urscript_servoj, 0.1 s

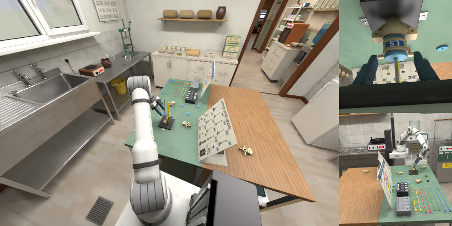R joints 58 53 76 -33 73 134, 280 -564 139, -59 -6 -81, 9 -100 1, 61. Torso joints 520. Base. Head -68 43. Camera -44 73 777, 28 -68 -68, -93 -38 0
servoj([1.0045, 0.9205, 1.3275, -0.5824, 1.2685, 2.3365])
rq_move(113)
set_torso([0.520])
set_base([0.000, 0.000, 0.0000])
set_head([-1.1835, 0.7427])

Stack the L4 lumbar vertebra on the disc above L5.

servoj([0.9849, 0.8756, 1.3408, -0.5842, 1.2670, 2.2858])
rq_move(101)
set_base([0.000, 0.000, -0.0001])
